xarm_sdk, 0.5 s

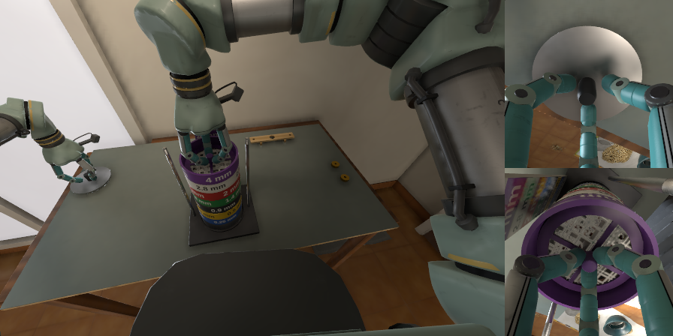R 403 75 258, 1 1 -100, -98 -19 -1, 9, tips 0 -12 145, 12 6 145, -10 6 145. L 558 554 47, 0 0 -100, -32 -95 0, 31, tips 0 24 147, 20 -12 147, -20 -12 147. Base. Head -3 47. Camera 102 -3 539, 68 -4 -73, -6 -100 0
right.set_servo_cartesian([403.3, 74.9, 258.2, -179.3, 0.2, -79.3])
right.set_gripper_position(55)
right.move_thumb(0.0, -12.2, 145.3)
right.move_index(12.2, 6.4, 145.2)
right.move_middle(-10.1, 6.1, 145.2)
left.set_servo_cartesian([558.4, 553.6, 47.1, 180.0, 0.1, -18.9])
left.set_gripper_position(185)
left.move_thumb(0.0, 23.7, 146.8)
left.move_index(20.4, -11.9, 146.7)
left.move_middle(-19.8, -11.8, 146.7)
base.move(0.0, 0.0, 0.0)
head.move(-3.2, 46.8)

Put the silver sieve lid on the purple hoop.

right.set_servo_cartesian([404.4, 75.3, 259.9, -179.9, -0.2, -79.0])
right.move_thumb(0.0, 6.7, 134.5)
right.move_index(-12.9, -7.9, 128.5)
right.move_middle(13.7, -8.1, 127.9)
left.set_servo_cartesian([560.2, 554.5, 45.6, 179.9, 0.2, -18.9])
left.set_gripper_position(184)
left.move_thumb(0.0, 23.6, 146.8)
left.move_index(20.0, -11.8, 146.8)
left.move_middle(-20.1, -12.0, 146.9)
